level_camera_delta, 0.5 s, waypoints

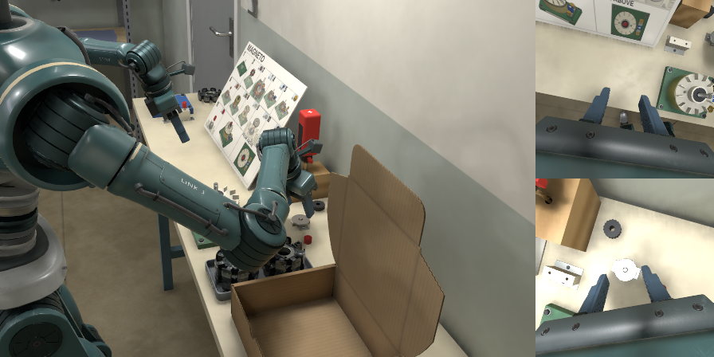R 90 667 1059, 27 91 32, 76 0 -65, 53. L -194 568 1230, 35 93 12, 34 0 -94, 47. Base. Camera 720, 1 49 87, 100 -3 0

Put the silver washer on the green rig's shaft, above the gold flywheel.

R508532510501501500500 L500500500500500500500 B500500500
